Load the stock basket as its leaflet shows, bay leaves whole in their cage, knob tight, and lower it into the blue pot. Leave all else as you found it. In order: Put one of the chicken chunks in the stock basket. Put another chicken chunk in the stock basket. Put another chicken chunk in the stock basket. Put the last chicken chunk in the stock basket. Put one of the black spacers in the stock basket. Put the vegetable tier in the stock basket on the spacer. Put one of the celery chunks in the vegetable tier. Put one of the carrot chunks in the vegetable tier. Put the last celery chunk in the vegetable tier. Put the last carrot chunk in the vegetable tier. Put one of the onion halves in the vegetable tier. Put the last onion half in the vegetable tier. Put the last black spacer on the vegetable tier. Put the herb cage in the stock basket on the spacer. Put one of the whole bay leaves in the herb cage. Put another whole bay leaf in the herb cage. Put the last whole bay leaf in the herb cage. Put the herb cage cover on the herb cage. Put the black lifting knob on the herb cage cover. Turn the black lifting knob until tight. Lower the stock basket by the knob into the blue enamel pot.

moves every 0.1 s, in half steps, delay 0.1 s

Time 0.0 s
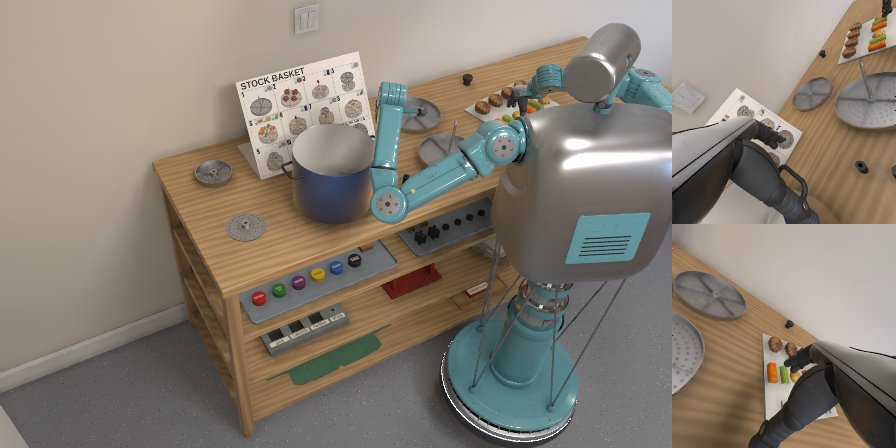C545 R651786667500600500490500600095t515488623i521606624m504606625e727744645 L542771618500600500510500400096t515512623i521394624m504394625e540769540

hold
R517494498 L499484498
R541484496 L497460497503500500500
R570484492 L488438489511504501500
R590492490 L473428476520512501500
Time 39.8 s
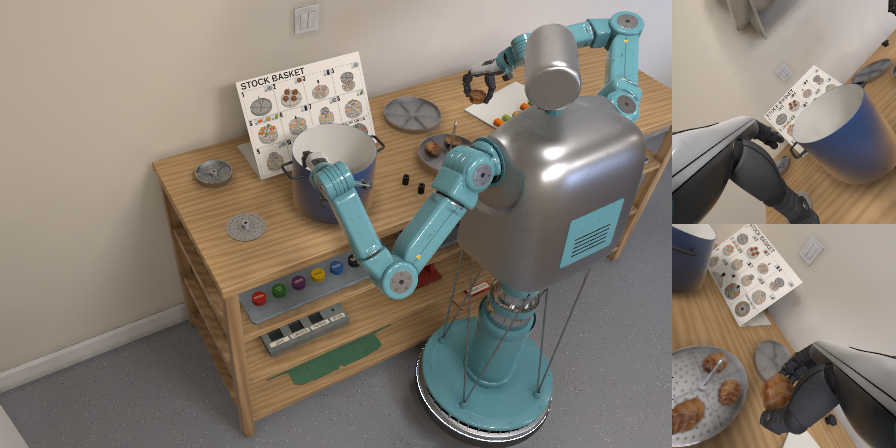C545 R615769665500600501420500559045t516513624i522574625m504574625e706710662 L494758547489594532531534411096t515512623i521394624m504394625e540779491

R433476399498464501500e423472501
R437510407498466501500
R446552420498472501500
R465592451500482500500
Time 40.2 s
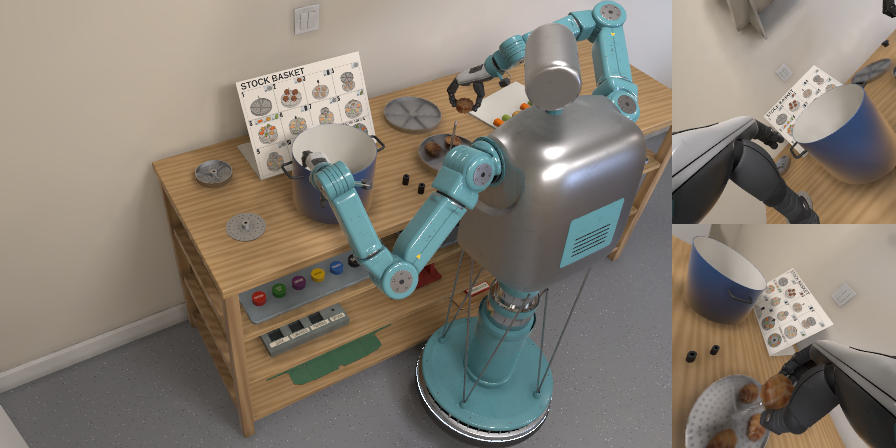C545 R600765644500600500407500536045t516513624i522574625m504574625e690704662 L494758547489594532531534411096t515512623i521394624m504394625e540778491

R484614479500492500500
R498620494e472576517
R500614500e483576515
R501594502e489566509
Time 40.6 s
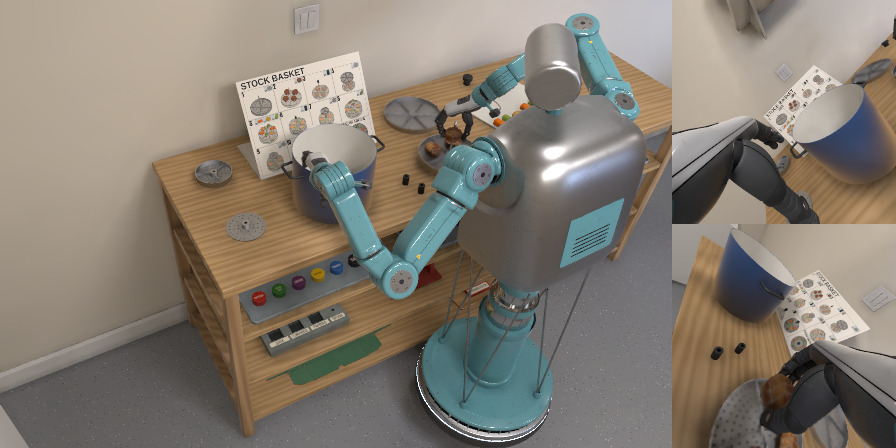C545 R596787637501600500404501529045t516513624i522574625m504574625e679717666 L494758547489594532531534411096t515512623i521394624m504394625e540779491

R501568502e493552504
R500536500e496528501
Re501512502
hold
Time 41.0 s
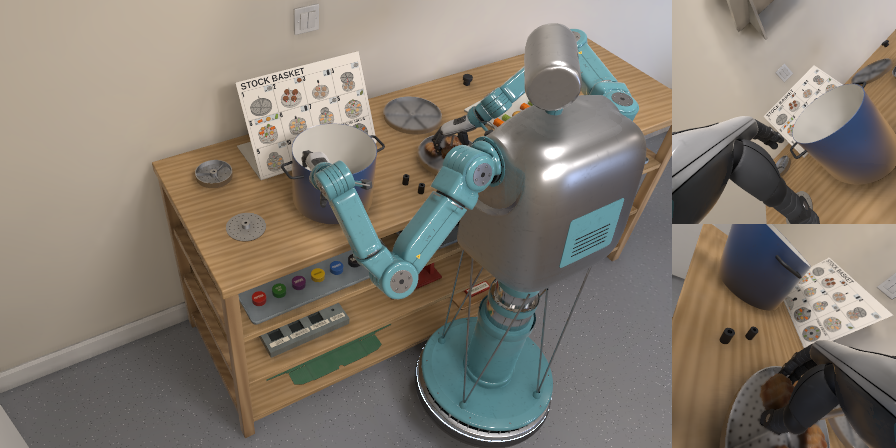C545 R596802637500600500404500529045t516513624i522574625m504574625e677728667 L494758547489594532531534411096t515512623i521394624m504394625e540778491

hold
R501516502
R501532502
R501540502e498524501
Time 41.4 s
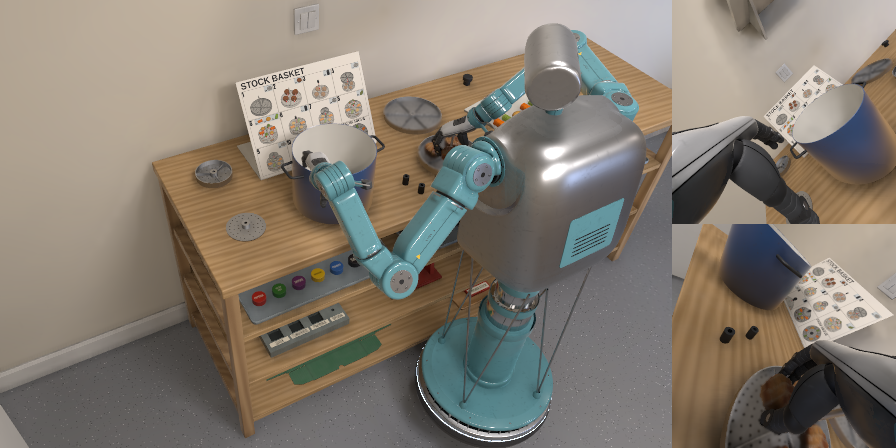C545 R596804637500600500404500529045t516513624i522574625m504574625e677730667 L494758547489594532531534411096t515512623i521394624m504394625e540779491

R501536502e497522500
R500528500e500522500
R500520500e500514500
hold
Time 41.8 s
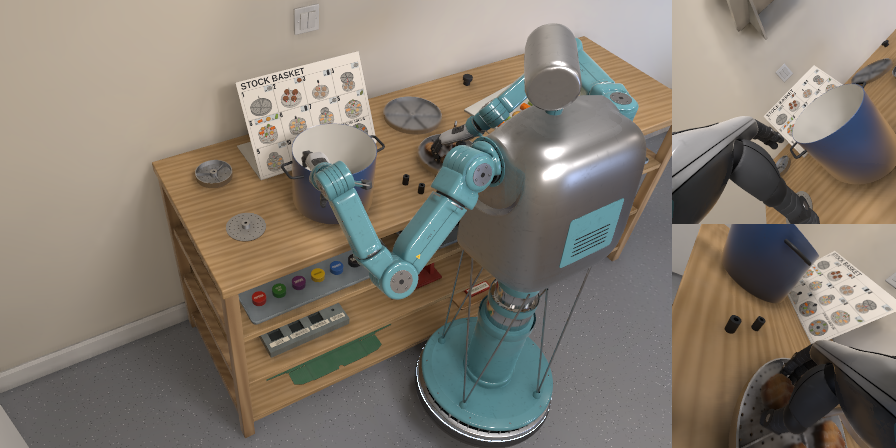C545 R596811637500600500404500529045t516513624i522574625m504574625e677735667 L494758547489594532531534411096t515512623i521394624m504394625e540779491

R500502500
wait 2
R500500500t500505500i499497500m500498500
Rt499500500i500499500m500499500
Rt500499500i500501500m500501500
Rt500499500i500502500m500502500
